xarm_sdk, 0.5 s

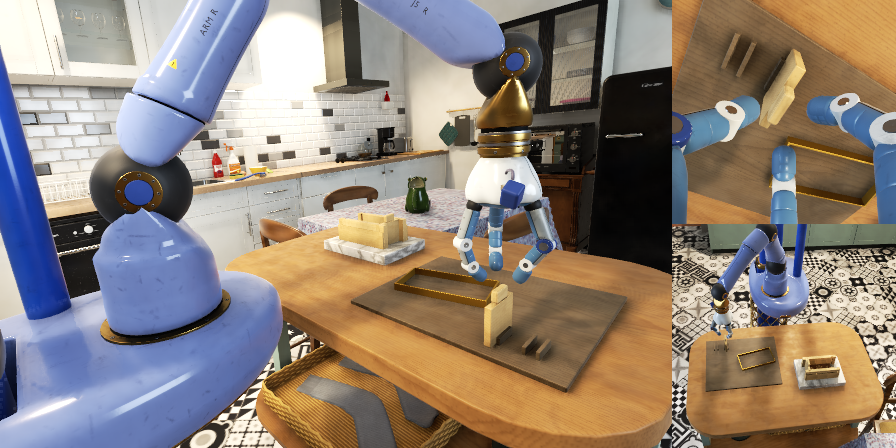R 398 -291 113, -1 1 -100, 0 100 1, 37, tips 0 -27 146, 23 13 147, -23 13 146. Base. Camera -56 -489 299, 64 73 -23, 74 -67 -8
arm.set_servo_cartesian([398.5, -291.2, 112.6, 179.6, -0.3, -180.0])
arm.set_gripper_position(221)
arm.move_thumb(0.0, -27.0, 146.4)
arm.move_index(22.6, 13.2, 146.7)
arm.move_middle(-22.8, 13.0, 146.3)
base.move(0.0, 0.0, 0.0)

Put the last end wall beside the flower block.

arm.set_servo_cartesian([400.6, -291.3, 94.2, 180.1, 0.0, -180.5])
arm.move_thumb(0.0, -27.3, 146.5)
arm.move_index(22.2, 13.1, 146.3)
arm.move_middle(-22.4, 13.2, 146.4)
base.move(0.1, -0.1, 0.0)
